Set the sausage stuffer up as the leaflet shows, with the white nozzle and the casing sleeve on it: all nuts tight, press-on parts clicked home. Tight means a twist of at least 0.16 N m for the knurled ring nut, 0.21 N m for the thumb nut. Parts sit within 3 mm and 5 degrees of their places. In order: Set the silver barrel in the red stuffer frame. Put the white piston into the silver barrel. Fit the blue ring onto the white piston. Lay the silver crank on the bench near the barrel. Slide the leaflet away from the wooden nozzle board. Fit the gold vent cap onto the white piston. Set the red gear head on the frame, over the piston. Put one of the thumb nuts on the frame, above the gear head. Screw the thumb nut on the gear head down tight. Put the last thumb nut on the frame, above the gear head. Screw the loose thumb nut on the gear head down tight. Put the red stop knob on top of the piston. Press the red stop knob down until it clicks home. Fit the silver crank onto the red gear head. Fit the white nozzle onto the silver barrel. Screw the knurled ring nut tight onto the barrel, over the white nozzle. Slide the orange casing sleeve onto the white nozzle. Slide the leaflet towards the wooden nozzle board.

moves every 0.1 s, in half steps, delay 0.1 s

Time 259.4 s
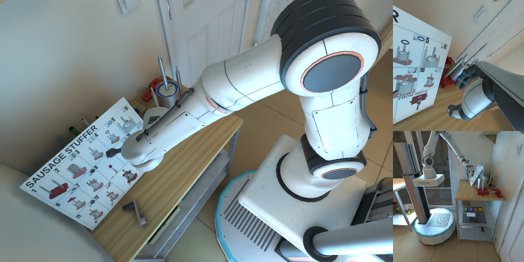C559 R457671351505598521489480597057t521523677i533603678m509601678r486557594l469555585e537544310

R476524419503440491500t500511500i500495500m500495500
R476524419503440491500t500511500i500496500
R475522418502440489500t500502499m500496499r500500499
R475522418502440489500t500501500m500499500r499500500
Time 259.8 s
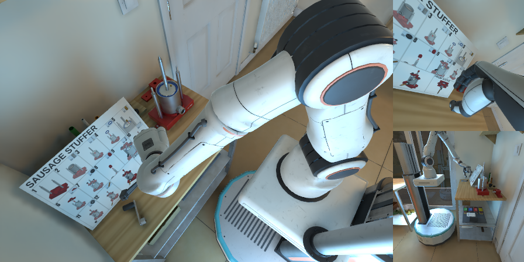C559 R451676333503596527445479581037t522537677i533594678m509594678r486557594l469555585e538543304

R476524419503440491500t500502500m500499500r499500500
R476524419503440491500t500508499i500497499m500498499r500500498l501500498
R477524421502440489500t500501500i501500500m501500500r501500500l501500500
R477522421502440489500t499500500i500501500m500501500
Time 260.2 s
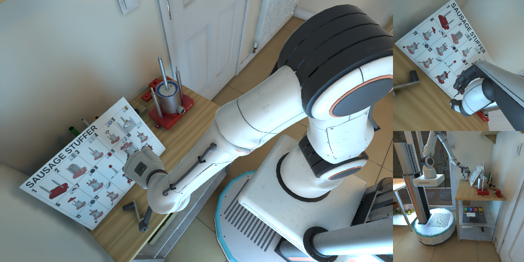C559 R445682315498595532414483547030t522541676i533592678m509592677r486557593l470556583e538543300

R475522422502440489500t500499500r500500501
R474522421500440490500
R474522423502440492500
R474522423503438491500
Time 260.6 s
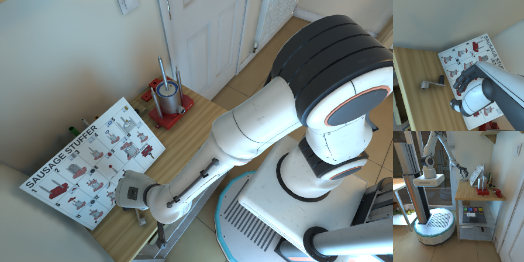C559 R440687297492594533400491503033t521540676i533593678m509594678r486557594l470555584e537545298

R475520425502442489500
R478516437500452490500
R484510455498464494500
R490504478497480499500
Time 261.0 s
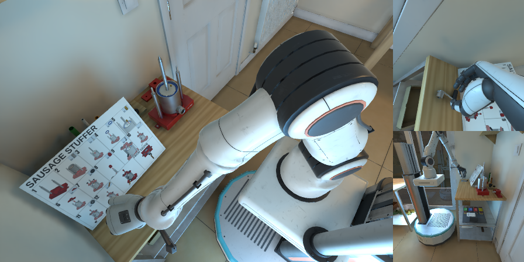C559 R435692282487594533407500464033t521540676i533594678m509594678r486557594l470555584e532548296

R494496495
hold
hold
hold
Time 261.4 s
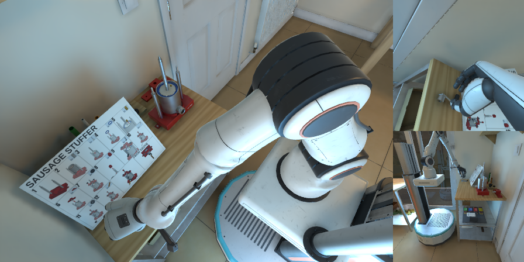C559 R434692280485594531409499459033t521540676i533594678m509594678r486557594l470555584e531548296

hold
R499498503
R499498503
R499498503
hold
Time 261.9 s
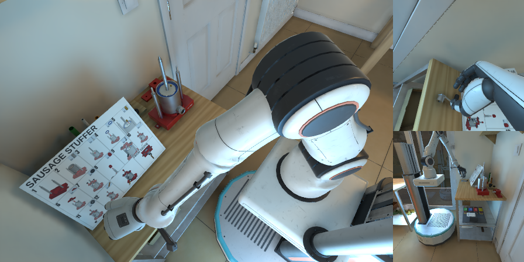C559 R433692280485594531409499459033t521540676i533594678m509594678r486557594l470555584e531548297

hold
hold
R506512505
R512528511
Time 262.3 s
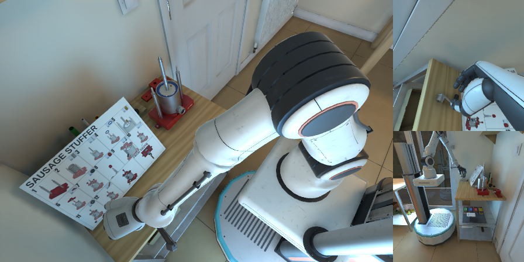C559 R433692281485594531409499459033t521540676i533594678m509594678r486557594l470555584e531548297

R513542518499500498500
R506546520
R504538517
R501528512
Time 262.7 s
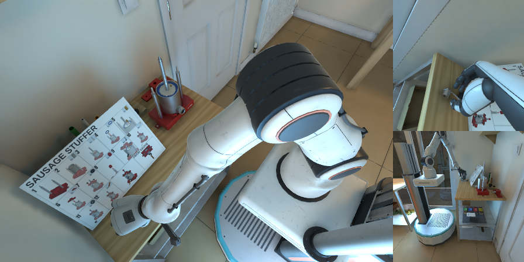C559 R435702284486594530409500459033t521540676i533594678m509594678r486557594l470555584e526552297

R499512506
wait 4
R503498501
hold
hold
